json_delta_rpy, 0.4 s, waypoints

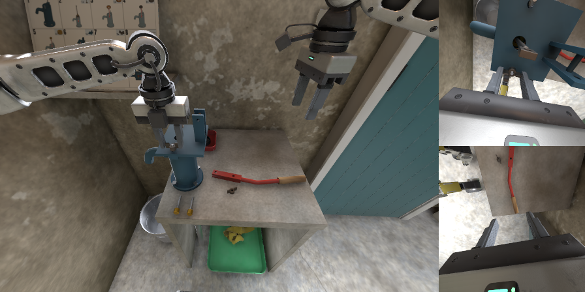R 480 -184 315, 0 0 -100, 99 13 0, 60. L 432 146 228, 0 0 -100, 4 -100 0, 37. Base. Head 3 41. Camera 124 4 493, 75 4 -66, 5 -100 0

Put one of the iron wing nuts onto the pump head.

{"right": {"position": {"x": -2.5, "y": -4.3, "z": -9.6}, "rotation": {"roll": 0.0, "pitch": -0.1, "yaw": 17.5}}, "left": {"position": {"x": 7.2, "y": -1.9, "z": 2.1}, "rotation": {"roll": 0.1, "pitch": 0.1, "yaw": -15.6}, "grip": 0.43}, "head": {"pan": 0.0, "tilt": -0.1}}
